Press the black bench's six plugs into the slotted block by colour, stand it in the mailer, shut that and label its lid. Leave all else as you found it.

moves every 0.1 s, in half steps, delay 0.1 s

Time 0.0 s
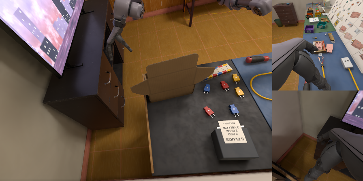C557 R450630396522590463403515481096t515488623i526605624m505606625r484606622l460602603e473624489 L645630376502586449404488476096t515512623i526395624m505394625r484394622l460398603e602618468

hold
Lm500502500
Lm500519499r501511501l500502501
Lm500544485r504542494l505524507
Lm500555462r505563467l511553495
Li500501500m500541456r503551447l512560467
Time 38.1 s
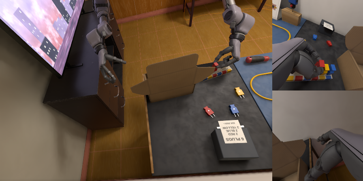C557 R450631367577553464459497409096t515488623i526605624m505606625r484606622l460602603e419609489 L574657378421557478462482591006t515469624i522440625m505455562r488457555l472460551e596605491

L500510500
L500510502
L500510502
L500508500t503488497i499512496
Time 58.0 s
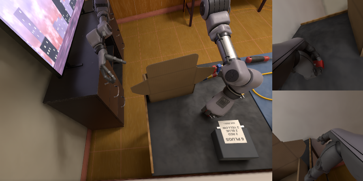C557 R450631367577553464459497409096t515488623i526605624m505606625r484606622l460602603e419609489 L552673325493599514577497564005t514468624i522439625m505457568r489460560l473462555e561592403

Lm500500497r500499497l500499498
Lm500500497l500499498
L500498500i499508497m500500497r500499498l500499498
L502494500r500499498l500499498
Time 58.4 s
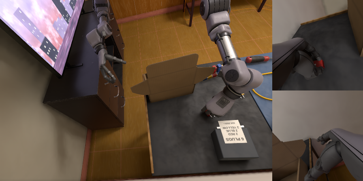C557 R450631367577553464459497409096t515488623i526605624m505606625r484606622l460602603e419609489 L552672324493599514577497564005t515468624i522439625m505457565r488459558l473461553e561592403

L506490504500504500500
L516488506500508500500i499509497m500499499r500499499l500499499
L528490510500512500500t502491498r500499499
L536494512500514500500m500499499
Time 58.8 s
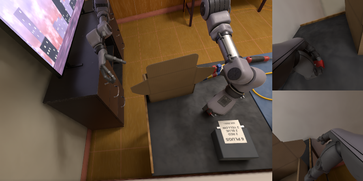C557 R450631367577553464459497409096t515488623i526605624m505606625r484606622l460602603e419609489 L555670326493599514580497560006t515468624i522439625m505456564r488458556l472460551e563593404

L540500515502514500500m500499499
L536506514502514500500
L526508510500510500500
L512510508
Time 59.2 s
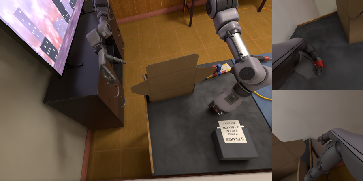C557 R450631367577553464459497409096t515488623i526605624m505606625r484606622l460602603e419609489 L562671328495599515585497552006t515468624i522439625m505455563r488457555l472460551e567590401

L506510504
L502508502
hold
hold
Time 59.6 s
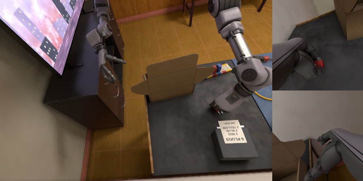C557 R450631367577553464459497409096t515488623i526605624m505606625r484606622l460602603e419609489 L563673329495599515585497552006t515468624i522439625m505455563r488457555l472460551e568589400

hold
Lt501496499i500504499
Lt500499500i500501500
Lt500501500i500499500
hold
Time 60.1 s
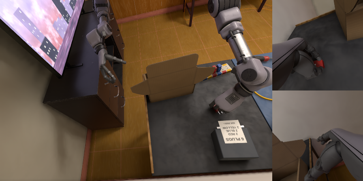C557 R450631367577553464459497409096t515488623i526605624m505606625r484606622l460602603e419609489 L563673329495599515585497552008t515469624i522438625m505455563r488457555l472460551e568589400

Lt500501500i500499500
Lt500501500i500499500
Lt500506500i500495500m500500501r500500501
Li500494500m500501505r500502505l500501504
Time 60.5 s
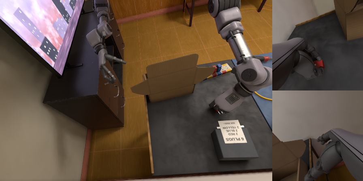C557 R450631367577553464459497409096t515488623i526605624m505606625r484606622l460602603e419609489 L563673329495599515585497552011t515471624i522436625m505455563r488457556l472460551e568589401

Lm500502507r500503506
Lm500502508r500502507l500501504
Lm500500506r500501506l500501504
Lr500500504l500501504
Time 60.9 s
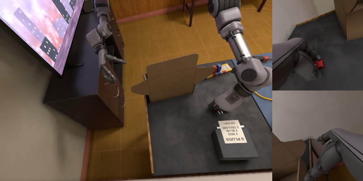C557 R450631367577553464459497409096t515488623i526605624m505606625r484606622l460602603e419609489 L563673329495599515585497552017t515476624i522431625m505457571r489460563l473461555e568589400

Lm500499502l500501503
hold
L500500498496500498500m500500501
L500496500490500496500
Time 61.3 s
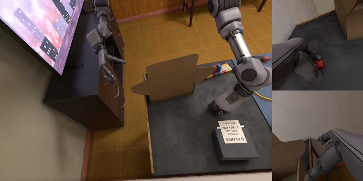C557 R450631367577553464459497409096t515488623i526605624m505606625r484606622l460602603e419609489 L563673329495599514585497552017t515476624i522431625m505456573r489460565l473462559e567590401

L498494506480500494500
L498488510466500490500
L496484512456500485500
L496482512446500481500r500500501
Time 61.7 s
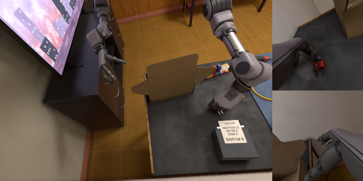C557 R450631367577553464459497409096t515488623i526605624m505606625r484606622l460602603e419609489 L563670329503600492585502552017t515476624i522431625m505456574r489460565l473462559e565605419

L494484512442500481500
L494490512442500481500
L498494510448500483500
L498498506460500487500
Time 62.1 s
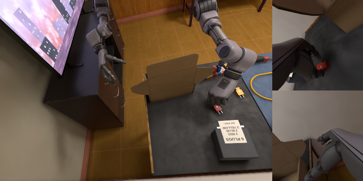C557 R450631367577553464460497409096t515488623i526605624m505606625r484606622l460602603e419609489 L563667330514590459586509550017t515476624i522431625m505456574r489460566l473462559e561615439

L500500502474500492500
L500502500
hold
L500500500
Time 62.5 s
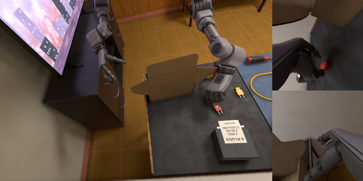C557 R450631367577553464459497409096t515488623i526605624m505606625r484606622l460602603e419609489 L563667330518582446587513548017t515476624i522431625m505456574r489460566l473462559e560616443

hold
hold
L500504500
L500508500
L500514500
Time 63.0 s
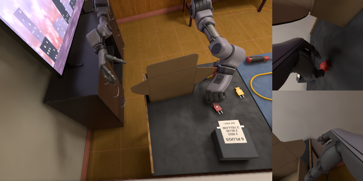C557 R450631367577553464459497409096t515488623i526605624m505606625r484606622l460602603e419609489 L563668330518582446587513548017t515476624i522431625m505456574r489460566l473462559e560616443

L498518498
L498520498
L500516498498502500500
L500512500
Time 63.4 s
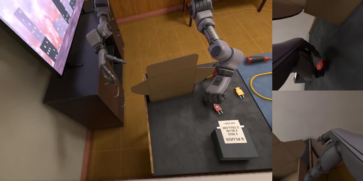C557 R450631367577553464459497409096t515488623i526605624m505606625r484606622l460602603e419609489 L562671330518582446587513548017t515476624i522431625m505456574r489460566l473462559e560616442

L500508500
hold
hold
hold
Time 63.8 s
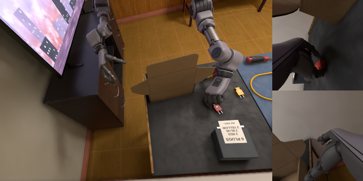C557 R450631367577553464459497409096t515488623i526605624m505606625r484606622l460602603e419609489 L562672330518582445587513548017t515476624i522431625m505456574r489460566l473462559e560616442

hold
Lt501496500i500503500
Li500504500
Lt500496500
Lt500496500i500504500
Li500504500
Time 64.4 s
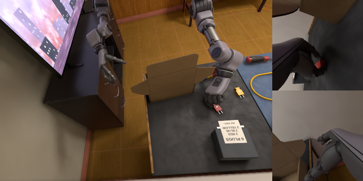C557 R450631367577553464459497409096t515488623i526605624m505606625r484606622l460602603e419609489 L562672330518582445587513548011t515471624i522435625m505456574r489460566l473462559e560616442

Lt500496500i500504500
Lt500498499
Lt501487496i499513495m500500498r500500498l500500499
Lt502477492i498523490m500500497r500500497l500500497
